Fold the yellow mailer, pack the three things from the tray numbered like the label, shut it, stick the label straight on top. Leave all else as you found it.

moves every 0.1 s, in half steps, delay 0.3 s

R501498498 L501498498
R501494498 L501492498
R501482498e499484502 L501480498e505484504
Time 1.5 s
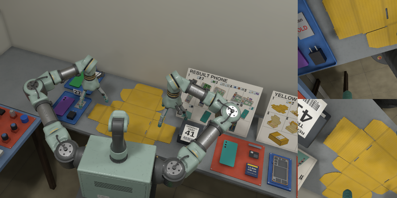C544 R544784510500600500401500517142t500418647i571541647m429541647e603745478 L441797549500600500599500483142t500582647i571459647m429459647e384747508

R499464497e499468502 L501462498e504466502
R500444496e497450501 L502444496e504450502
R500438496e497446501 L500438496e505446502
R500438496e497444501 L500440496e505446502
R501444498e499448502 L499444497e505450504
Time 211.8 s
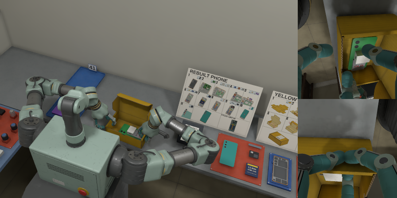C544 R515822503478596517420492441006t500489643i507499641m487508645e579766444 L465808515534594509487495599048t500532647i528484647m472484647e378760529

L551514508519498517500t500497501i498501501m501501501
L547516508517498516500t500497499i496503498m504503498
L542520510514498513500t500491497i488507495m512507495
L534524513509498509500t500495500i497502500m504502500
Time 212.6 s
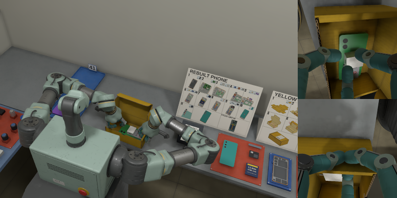C544 R515822503478596517420492441006t500489643i507499641m487508645e578766444 L479813519519595524487478597020t500520645i515491644m485492644e403756532

L513538519t500498499i498501499m503501499e510506498
L514536517t500493497i491505496m509505496e508512497
L515536515t500498499i498501499m502501499e507524494
L511536514t500494498i493504497m507504497
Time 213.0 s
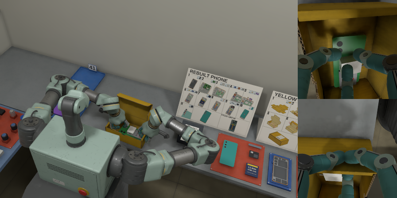C544 R515822503478596517420492441006t500489643i507499641m487508645e579766444 L482819522518595525488477596019t500517647i515491647m485492647e406758531

L507530510t500491496i489506494m510506494
L503520503t500502502i502499502m497498502
L500514500t500502501i501499501m499499501
L499512497t500505503i505497504m494496504
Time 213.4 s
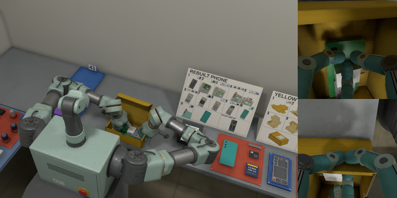C544 R515822503478596517420492441006t500489643i507499641m487508645e579766444 L485826525519595525488477596007t500513645i510494644m491494644e407761531

L493510501i504498502m495497503
L486510502m494496503
L482510507m494495503
L480506506i502499501m494494503
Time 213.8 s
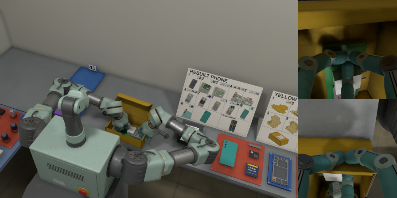C544 R515822503478596517420492441006t500489643i507499641m487508645e579766444 L486829526519595526488476596005t500512645i509495645m492496644e408763530

L480502506
L480502506i506498503m496496502
L480502506i506498503m499497501
L480500506i507498504
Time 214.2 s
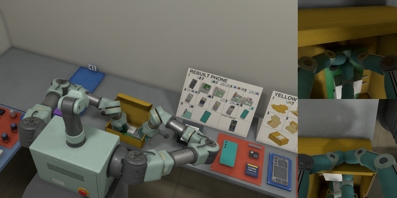C544 R515822503478596517420492441006t500489643i507499641m487508645e579766444 L484830527519595525488477596010t500514647i508494644m487493647e405764530

L484488502i507498504m503499500
L489472495i508498504m504500500
L491450481i501500500m504501499
L490430469i498501499m502503499
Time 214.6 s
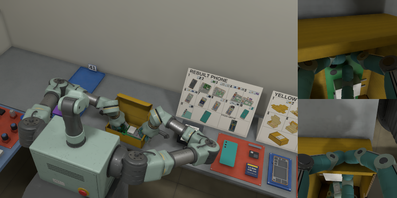C544 R515822503478596517420492441006t500489643i507499641m487508645e578766444 L481829528520595526488476596014t500514647i509494645m483491648e402764530

L486422459i497501498m501502499
L484420458t500501500i499500499m500501499
L479430460i500499499
L476440465t500504500i502498500m497499500
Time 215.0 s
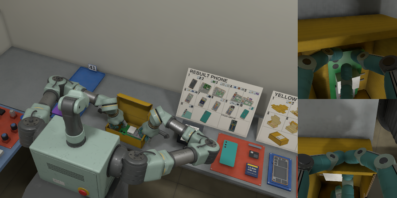C544 R515822503478596517420492441006t500489643i507499641m487508645e579766444 L479823526519595526488477596015t500514647i515492648m487491648e402759531

L471456472i502498500
L469466477t500503500i503498500m497498500
L468474479t500504500i504498500m496498500
L467476481
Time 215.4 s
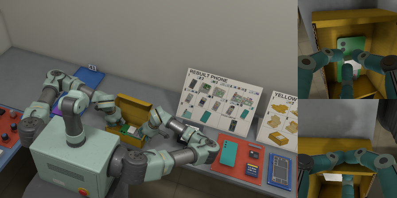C544 R515822503478596517420492441006t500489643i507499641m487508645e579766444 L476811519519595526488476596016t500516647i514492647m486492647e401752533

L466476483t500504500i504498500m496498500
L466478483t500503500i503498500m497498500
L477484488
L486492492
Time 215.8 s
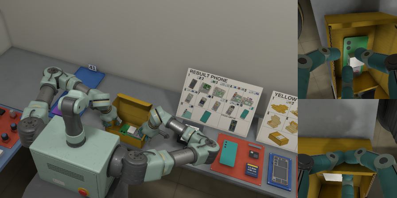C544 R515822503478596517420492441006t500489643i507499641m487508645e579766444 L472807516519595526488476596024t500520647i517490647m483490647e398748533

hold
hold
hold
L516508507495510506500t500497499i497502499m503502499
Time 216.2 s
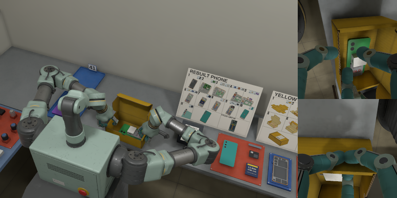C544 R515822503478596517420492441006t500489643i507499641m487508645e579766444 L467804514519595526488476596031t500524647i521488647m479488647e395746533

L535516516492520512500t500493498i493504497m508504497
L551526523490528517500t500499499i499501499m502501499
L553528524489530519500t500495498i494504497m506504497
L549530522490530517500t500499501i500500502m500500502
L543532521493526516500i499500502m501501502
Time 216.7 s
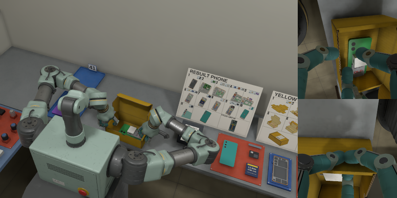C544 R515822503478596517420492441006t500489643i507499641m487508645e579766444 L469805515517596523492478597025t500521646i518490646m482490646e397747533

L534538517t500498502i499500502m501500502
L526542516498508505500t500496500i497502500m504502500
L520546513t500495500i496503500m505503500
L516548514t500495500i496502500m505503500
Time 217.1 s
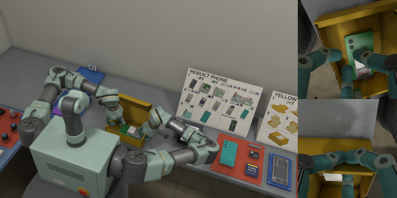C544 R515822503478596517420492441006t500489643i507499641m487508645e579766444 L478810518510598515511484598020t500518646i516491646m484491646e406747533

L513548510t500495500i496502500m504503500
L511546509t500498499i497501499m503502499
L509544509t500494497i492505496m508505495
L506542505t500499500i498501500m501500500
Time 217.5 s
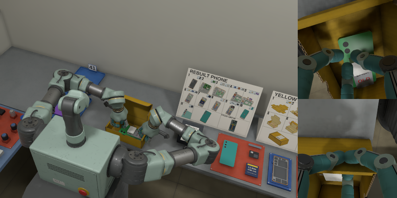C544 R515822503478596517420492441006t500489643i507499641m487508645e579766444 L482818521507599513515486598011t500513647i512493647m489494647e410752532

L503534503t500498500i498501499m503501499
L500526500
L498518499t500495497i493504496m507504496
L499518497t500501500i500500501m497499501
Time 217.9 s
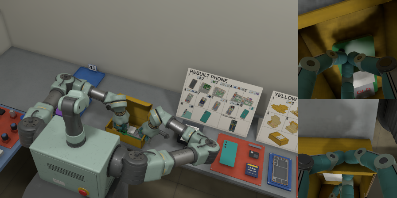C544 R515822503478596517420492441006t500489643i507499641m487508645e579766444 L484826523508599513515486598001t500509645i508496645m493496645e412757531

Lt500501501m496498502
L499512497i501498502m495497502
Li501498503m495497503
Li502497503m494496503
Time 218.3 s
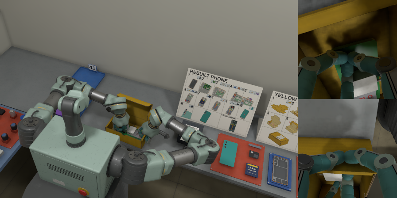C544 R515822503478596517420492441006t500489643i507499641m487508645e579766444 L484830523508599513515486598000t500509646i507497645m495497645e412759530

Lm493496504
Li504497504
L496512500m492495504
L488512501i505496504
L482512505m492495504
L480514506i507496504m492495504
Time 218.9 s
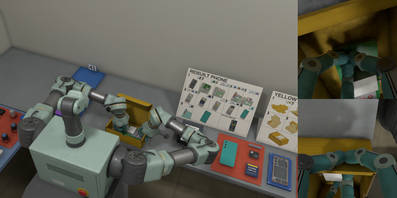C544 R515822503478596517420492441006t500489643i507498641m487508645e578766444 L484830523508599513515486598000t500510647i507497645m494497645e412760530

L480514506m493495504
hold
Li507497504m497496503
Li507497504
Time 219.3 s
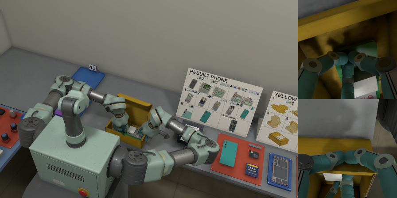C544 R515822503478596518420492441006t500489643i507499641m487508645e578766444 L483830524509599513516485598002t500510647i506495646m491496646e410759531

Lm500497503
Lm501497502
L486516502i508498503m502497502
L480514504i508498503
L475514506m502497501
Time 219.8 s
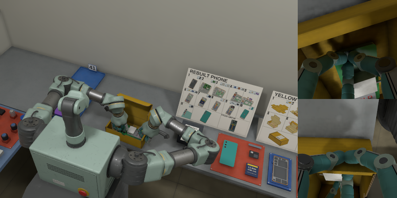C544 R515822503478596518420492441006t500489643i507498641m487508645e578766444 L482829524509599513515486598005t500510647i506495647m488494647e409759531

L475512506i508498503m502497501
L479512504i508498503m502497501
Lm502497501
Li499501499m502496501
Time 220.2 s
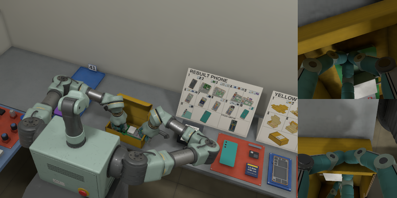C544 R515822503478596517420492441006t500489643i507499641m487508645e578766444 L481829525509599513515486598004t500510647i507495647m490495648e408759531

Li495502497
hold
L494506499
L496494498i498500499m498494502
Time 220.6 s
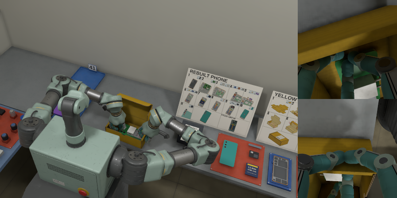C544 R515822503478596517420492441006t500489643i507499641m487508645e578766444 L479830526509599513515485598005t500510647i513494649m493497646e406759531

L500480496500498500500t500503500i501499500m494493503
L503474493497492497500m494493502
L511472490494486493500t500503500i503498500m494496501
R498498499 L511478490491482490500t500503500i503498500m496501499
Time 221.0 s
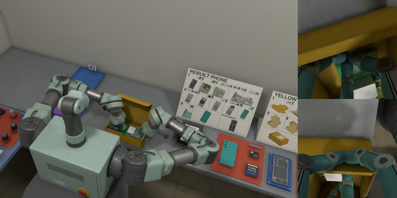C544 R515822503478596517420492441006t500489643i507499641m487508645e578766444 L479829526508599513515486598003t500510647i509495647m494495646e406759531

L514484489490482489500t500503500i503498500
L514486489490480489500t500504500i504498500m497501499
L516486488490480489500i503498500
L516486489491480490500t500505500i504497500m496498500
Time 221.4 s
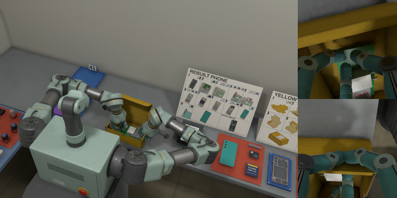C544 R515822503478596517420492441006t500489643i507499641m487508645e579766444 L481826524511599511507488599013t500514647i512493647m487491648e406758531

L516486489491482490500i503498500
L514488493491486491500t500505500i505497500m496498500
L512490492493490492500i503498500
L511494496494496495500t500505500i505497500m495497500
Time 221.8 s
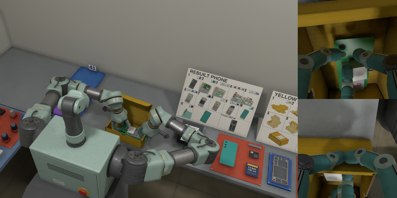C544 R515822503478596517420492441006t500489643i507499641m487508645e579766444 L484824522516598507495494600021t500519647i516491647m484490647e405761531

L511496496493498497500i503498500m497498500
L510496498493500497500t500505500i505497500m495497500
L510496498495500498500i503498500
L508496497495502498500t500505500i505498500m495497500
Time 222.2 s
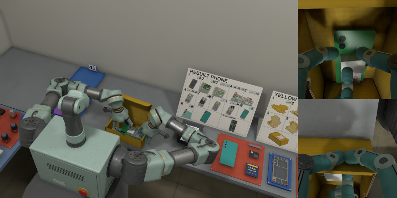C544 R515822503478596517420492441006t500489643i507499641m487508645e579766444 L486822521520598503490499599032t500524647i521488647m479488647e405762530

L510496498495502498500
L510498498495500498500t500505500i505497500m496498500
L510498498495500498500i503498500
L508498497495500498500t500505500i504497500m495497500
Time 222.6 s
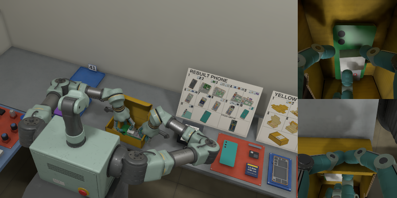C544 R515822503478596517420492441006t500489643i507499641m487508645e579766444 L488822521521598499490503599043t500530647i525485647m475485647e406763530

L507498499493502497500m497498500
L507498499t500505500i505497500m495497500
L507498499495500498500t500503500i503498500
L507498499t500505500i505498500m495497500
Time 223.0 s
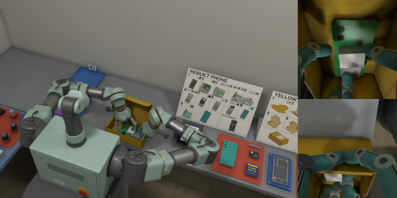C544 R515822503478596517420492441006t500489643i507499641m487508645e579766444 L490822521522597496490506599053t500535647i530483647m470483647e407764530

Lt500503500
L503498499498500499500t500505500i505497500m496498500
L503498499i503498500
L503498499t500505500i504497500m495497500
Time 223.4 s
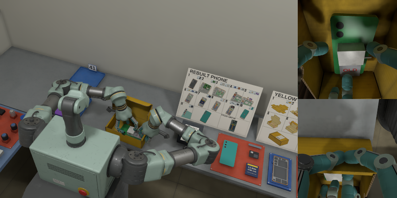C544 R515822503478596517420492441006t500489643i507499641m487508645e579766444 L492822521523597493490510599064t500540647i535480647m465480647e408765529

L503498499m497498500
L503498499498502499500t500505500i505497500m495497500
L503500499i503498500
L503500499t500505500i505497500m495497500
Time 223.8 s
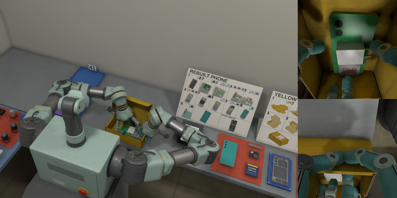C544 R515822503478596517420492441006t500489643i507499641m487508645e579766444 L492822521524597492491510599074t500545647i539478647m461477647e408765529

L503500499497500501500
L503498497t500505500i505497500m495497500
hold
L503498499t500505500i505497500m496497500
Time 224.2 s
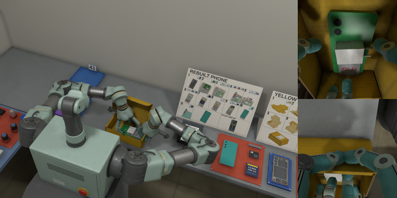C544 R515822503478596517420492441006t500489643i507499641m487508645e579766444 L493823521524597491491511599085t500551647i544475647m456475647e409766529

L502500501498500499500t500504500m497498500
Lt500505500i504498500m496498500
L501504498t500504500i503498500
L501510498t500505500i504498500m495498500
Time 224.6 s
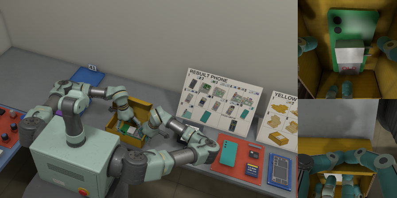C544 R515822503478596517420492441006t500489643i507499641m487508645e579766444 L494823521523597490491512599096t500556647i549472647m452472647e410766529

L499520497
L499524497i503498500
L497524497i503498500
L498522499
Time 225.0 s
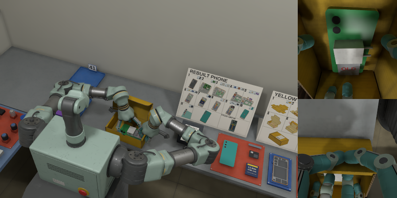C544 R515822503478596517420492441006t500489643i507499641m487508645e579766444 L495824521524597489491513599106t500562647i552470647m447470647e410766529

L497522497i503498499m500499499
Li503497499
L497508497
hold
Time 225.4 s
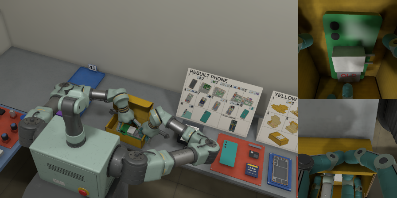C544 R515822503478596517420492441006t500489643i507499641m487508645e579766444 L495828521524597489492513599109t500563647i554470647m446469647e410769528

Li503496499
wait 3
Rt500507496i489499494m517490489 Lt500497500i498500500m504503501
Rt500507497i490500495m516490490 L499500497t500493500i492504500m509506501
Rt500506497i491500496m515490491 Lt500489500i487507500m514508500
Rm515491491 Lt500501500i501499500m498499500
